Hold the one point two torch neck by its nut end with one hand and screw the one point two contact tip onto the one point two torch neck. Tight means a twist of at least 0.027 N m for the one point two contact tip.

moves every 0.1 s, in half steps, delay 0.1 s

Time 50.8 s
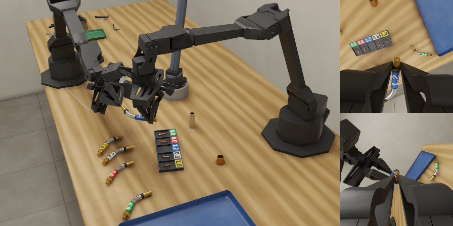C533 R461647492548503412468594486005 L482650475499600502477502403013

R499458503563502374500
R499458503564502371500
R501458502564502368500
R502458504564502368500
R502458504564502368500
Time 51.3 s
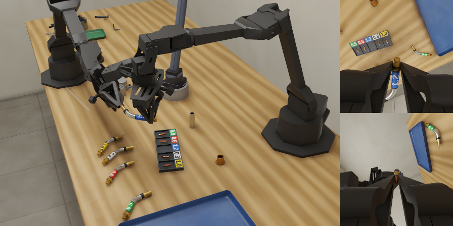C533 R461647491548503412542587527005 L482650475499600502477502403013

R502458504564502368500
R501458502564502368500
R501458502564502368500
R501458502564502368500
R499458503564502368500
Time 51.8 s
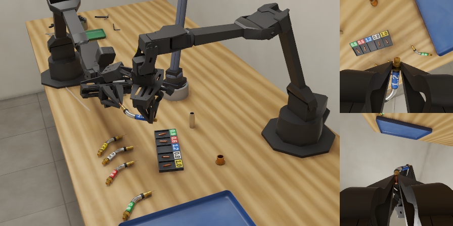C533 R461647492548503412588492548005 L482650475499600502477502403013

R499456503564502368500
R499456503564502368500
R499456503564502368500
R498456501564502368500
R498456501564502368500
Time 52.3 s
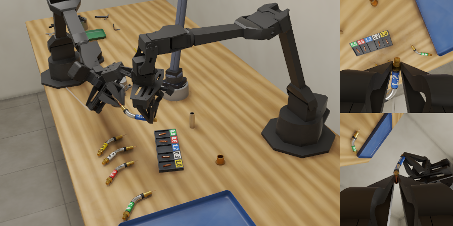C533 R461647492548503412540410519005 L482650475499600502477502403013

R498456501564502368500
R498456501564502368500
R498456501564502368500
R498456501564502368500
R498456501563502369500
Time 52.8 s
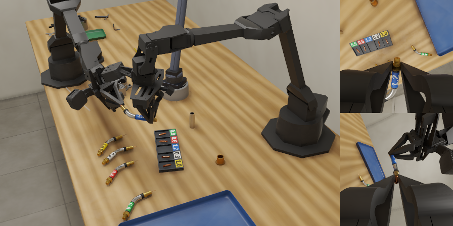C533 R461647492548503413462411475005 L482650475499600502477502403013

R497458499559502376500
R497458499541502409500
R498458501521502447510
hold
hold
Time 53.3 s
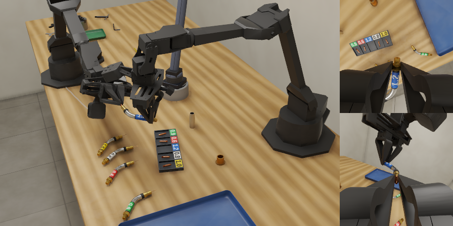C533 R461647492548503413416472453005 L482650475499600502476502403013

R498458501494500494500
hold
hold
R498458501489500501500
R496458502469500535500
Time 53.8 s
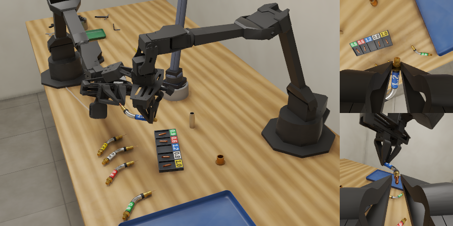C533 R461647492548503412416475453015 L482650475499600502477502403013

R496458502448498575500
R496458502430498605500
R496460502423498618500
R496460500422500623500
R496460500422500623500
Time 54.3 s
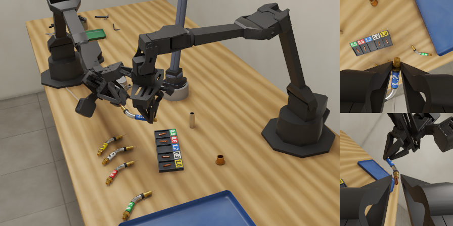C533 R462646492549503413449420469015 L482650475499600502477502403013

R496460500422500623500
R498460501422498623500
R499460503422498623500
R499460503422498623500
R498460501422498623500
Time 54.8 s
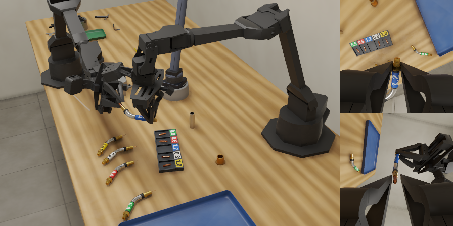C533 R461646492548503412526404511015 L482650475499600502477502403013

R498460501422498623500
R498460501420498624500
R498460501420498624500
R496460502420500624500
R496460502422500623500
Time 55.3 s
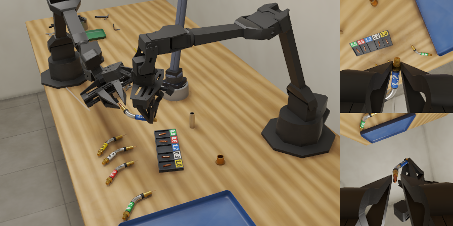C533 R462646492549503413585474546015 L482650475499600502477502403013

R496460500422500623500
R496460502422498623500
R498460501422498623500
R498460501422498623500
R497460499422498623500
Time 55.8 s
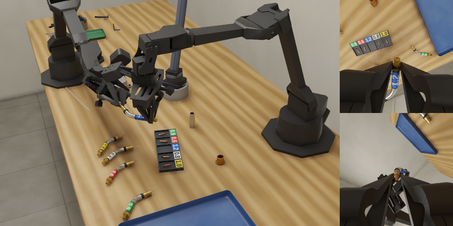C533 R461646492548503413562570536015 L482650475499600502477502403013

R496460500422498623500
R496460500422500623500
R496460500425500617500
R496460500443500584500
R498460501465500544500
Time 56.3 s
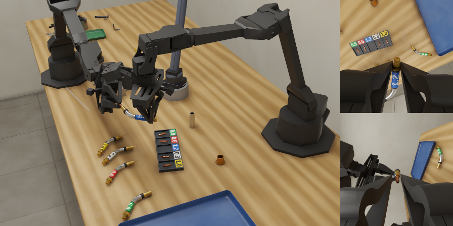C533 R461647492548503412479598492015 L482650475499600502477502403013

hold
hold
R498460501492500498485
hold
hold
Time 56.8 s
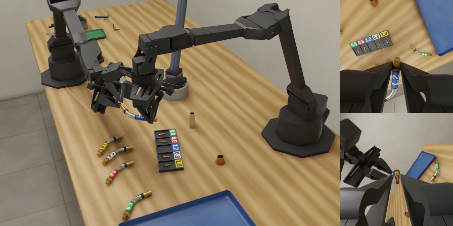C533 R461646492548503412460589481009 L482650475499600502477502403013

hold
R499460503497500490500
R499460503515500457500
R499460503537500418500
R499460503555502388500
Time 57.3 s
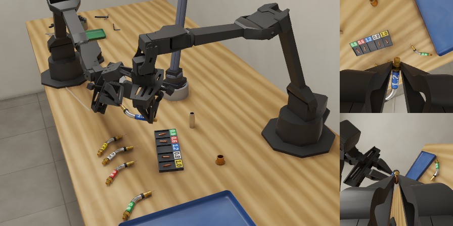C533 R461646491548503412464592483005 L482650475499600502477502403013

R501460502563502374500
R501460502565502370500
R501460502564502368500
R501460502564502368500
R501458502564502368500
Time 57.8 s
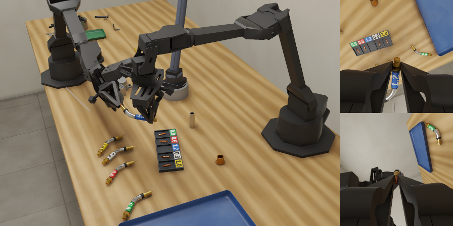C533 R461647491548503412542587526005 L482650476499600502477502403013

R501458502564502368500
R501458502564502368500
R501458502564502368500
R501458502566502368500
R501458502564502368500
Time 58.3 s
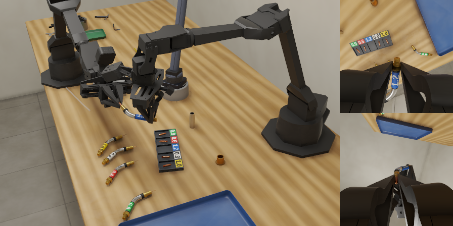C533 R461647492548503412588492548005 L482650476499600502477502403013

R499458503564502368500
R498456501564502368500
R498456501564502368500
R498456501564502368500
R498458501563502369500
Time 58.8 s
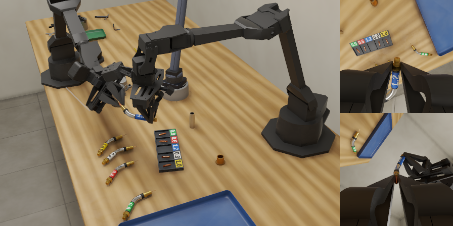C533 R461647492548504412540410519005 L482650476499600502476502403013

R498458501564502368500
R498458501564502368500
R497458499564502368500
R497458499565502370500
R497458499565502370500
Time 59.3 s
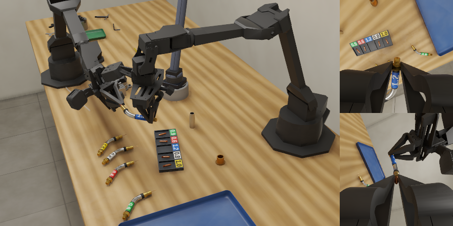C533 R461647492548503413454416471005 L482650476499600502476502403013

R497458499562502377500
R497458499541502409500
R497458499519502448510
hold
hold
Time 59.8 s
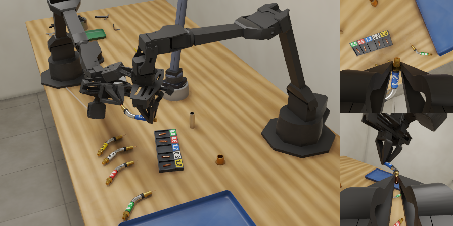C533 R461647492549503413416472453006 L482650476499600502476502403013

hold
R498458501491500500500
R498458501471500534500
R498458501449500574500
R498458501430498605500
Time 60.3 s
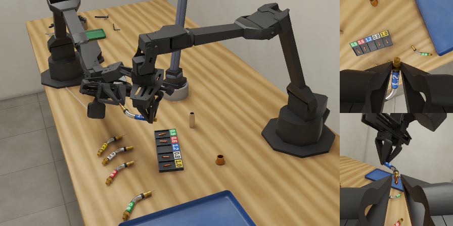C533 R461647492548503412419464454015 L482650476499600502476502403013

R499458503423498618500
R499458503423498620500
R499458503422498623500
R499458503422498623500
R498460501422498623500
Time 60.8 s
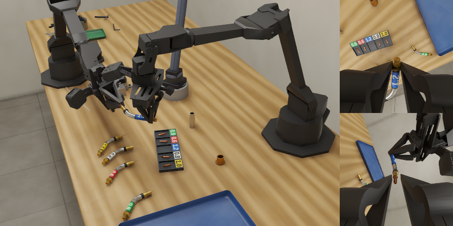C533 R461647492548503412491401491015 L482650476499600502476502403013

R498458501422498623500
R498458501420498624500
R498458501420498624500
R498458501420498624500
R498458501422498623500
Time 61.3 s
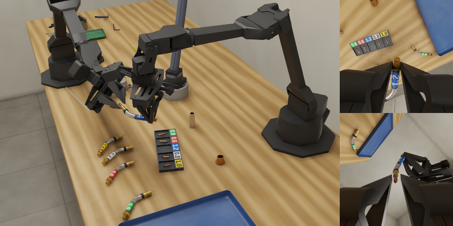C533 R461647492548503412564430533015 L482650476499600502476502403013

R498458501422498623500
R498458501422498623500
R498458501422498623500
R498458501421498621500
R498458501421498621500
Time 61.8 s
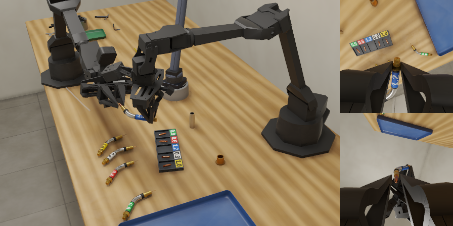C533 R461647492548503413581535546015 L482650476499600502476502403013

R498458501421498621500
R498460501420498624500
R498460501420498624500
R498460501420498624500
R498460501421498621500
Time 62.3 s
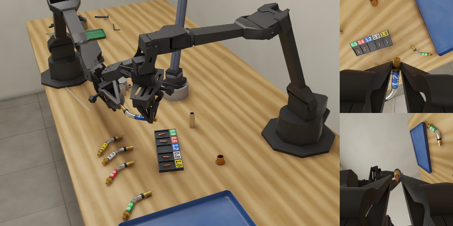C533 R461647492548503413523596516015 L482650476499600502476502403013

R499460503425498617500
R499460503443500584500
R498460501465500544500
R499460503
hold
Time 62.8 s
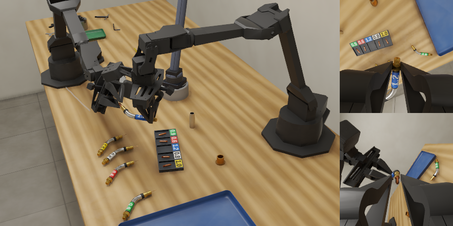C533 R461646491548503412460590481015 L482650476499600502476502403013

R499460503492500498485
hold
hold
hold
R502460504497500490500
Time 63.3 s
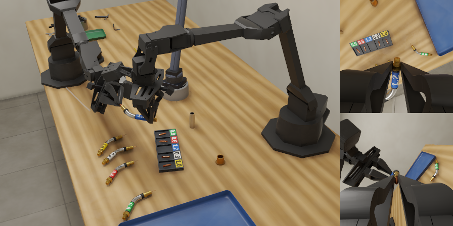C533 R461646491548503412459589481005 L482650476499600502476502403013

R502460504515500457500
R502460504537500418500
R502460504556500387500
R502460504563500374500
R502460504564502371500
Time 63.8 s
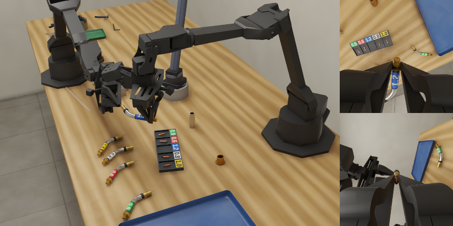C533 R461647491548503412500600504005 L482650476499600502476502403013

R502458504565502370500
R502458504564502368500
R502458504564502368500
R501458502564502368500
R501458502564502368500
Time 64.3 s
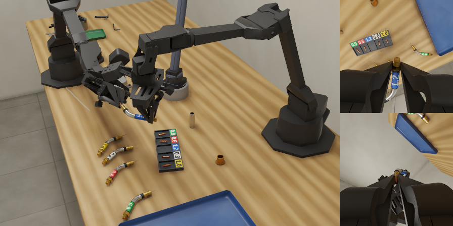C533 R461647491548504412575551543005 L482650476498600503476502403013

R501458502564502368500
R499458503564502368500
R499458503564502368500
R498458501564502368500
R498458501564502368500
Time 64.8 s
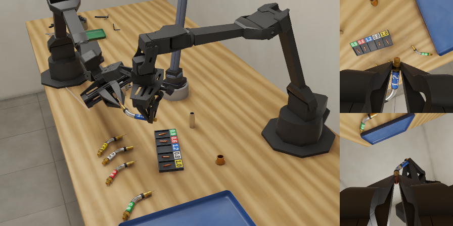C533 R461647492548504412578452541005 L482650476498600502476502403013

R496458502563502369500
R496458500564502368500
R496458500564502368500
R496460500565502370500
R496460500565504370500
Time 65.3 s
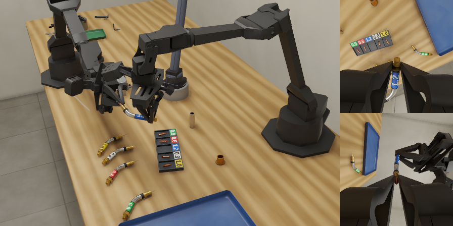C533 R462647492549503413505400499005 L482650476498600502476502403013

R496460500565504370500
R496460500565504370500
R496460500564502368500
R496460500561502375500
R496460500543502408500
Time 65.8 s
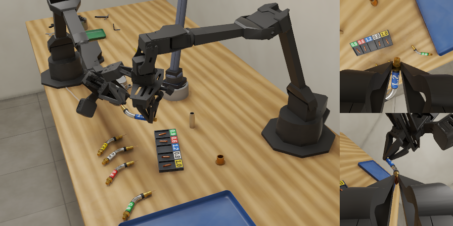C533 R461646492548503413428444458005 L482650476498600502476502403013

R496462500521502447510
hold
hold
hold
R498462501489500501500
R498462501471500534500
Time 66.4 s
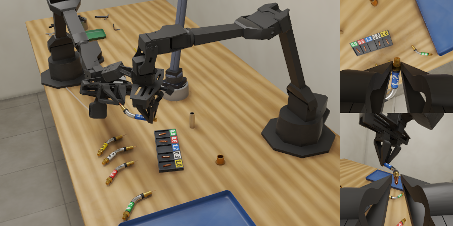C533 R461646492548503412416475453015 L482650476498600502476502403013

R498462501449498574500
R498462501433498606500
R498462501424498619500
R497462499422500623500
R497460499422500623500
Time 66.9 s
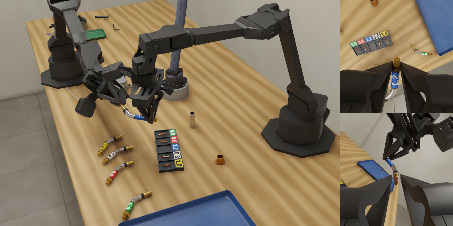C533 R461646492549503413442426465015 L482650476498600502476502403013

R497460499422498623500
R498460501422498623500
R498460501422498623500
R497460499420498624500
R497460499420498624500
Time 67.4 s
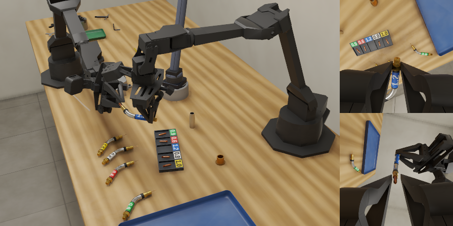C533 R461646492548503413534407516015 L482650476498600502476502403013

R496460500420498624500
R496460500420500624500
R496460500420500624500
R496460500422500623500
R498460501422498623500
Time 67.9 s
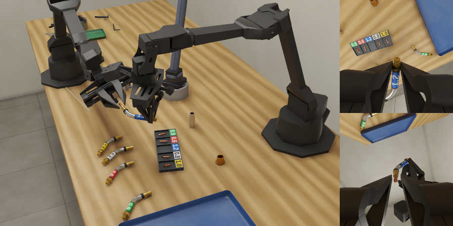C533 R461646492548503412587485547015 L482650476498600502476502403013

R498460501424498622500
R498460501422498623500
R498460501422498623500
R498460501422498623500
R498460501422498623500
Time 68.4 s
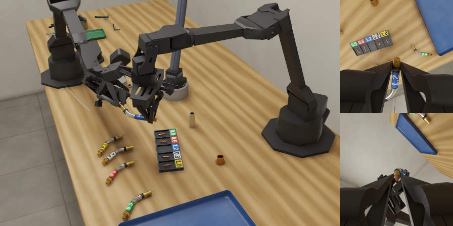C533 R461647492548503412562570537015 L482650476498600502476502403013

R498460501422498623500
R498460501422498623500
R498460501425498617500
R498460501443498584500
R499460503465500544500
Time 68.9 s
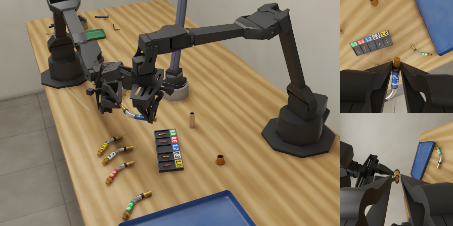C533 R461647492548503412479597492015 L482650476498600502476502403013

hold
hold
R499460503492500498485
hold
hold
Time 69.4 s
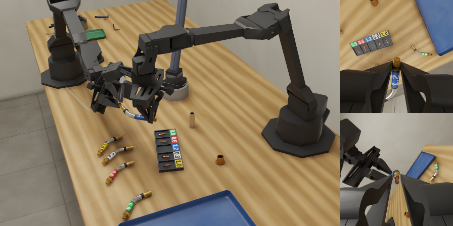C533 R461646491548503412459589481007 L482650476498600502476502403013

hold
R499460503496500489500
R500460504514500456500
R502460504537500418500
R502460504555500388500
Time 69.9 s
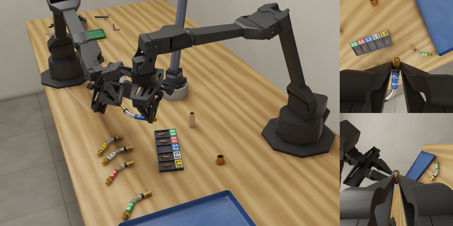C533 R461646491548503412469594486005 L482650476498600502476502403013

R502462504563500374500
R502462504564502371500
R502460504565502370500
R502460504565502370500
R502460504564500368500
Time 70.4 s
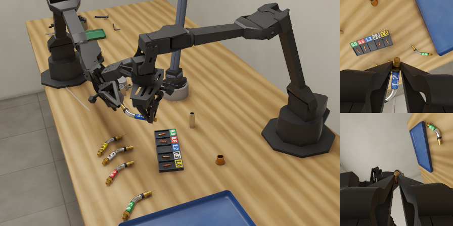C533 R461646491548503412543587526005 L482650476498600502476502403013

R501460502564502368500
R499458503564502368500
R499458503564502368500
R499458503564502368500
R498458501564502368500
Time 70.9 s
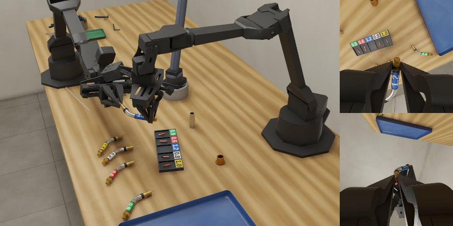C533 R461647492548503412587492548005 L482650476498600503476502403013

R498458501564502368500
R498458501564502368500
R496458500564502368500
R496458500564502368500
R496458500564502368500
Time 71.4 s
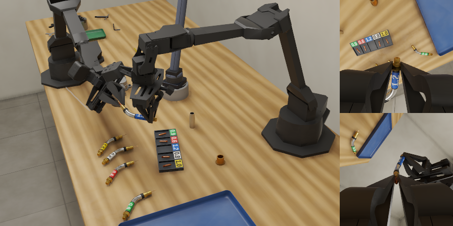C533 R461647492548503413548415523005 L482650476498600503476502403013

R495458498565502370500
R495460498565504370500
R495460498565504370500
R496460500565504370500
R496460500564504368500
